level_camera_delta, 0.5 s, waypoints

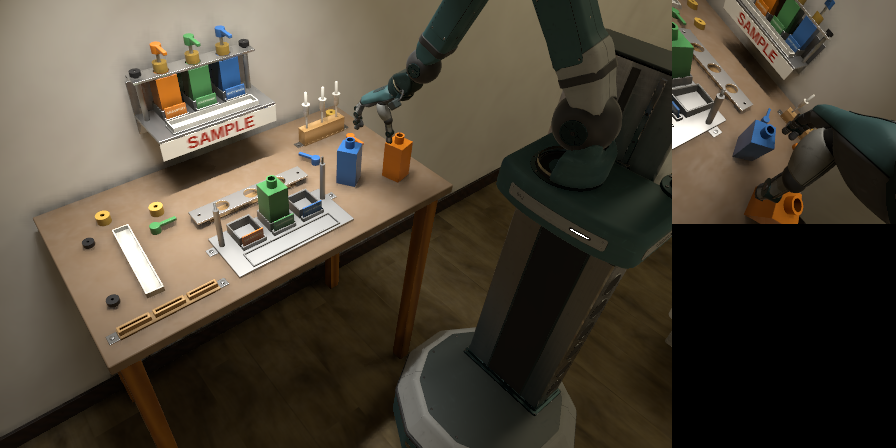R 106 708 1123, 1 100 0, -74 1 67, 84, tips 15 -3 124, 21 96 125, 4 96 125. Base. Camera 1720, 1 67 74, 100 -2 0

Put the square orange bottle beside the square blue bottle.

R500500500500500500501i500500500m500500500 B396500500
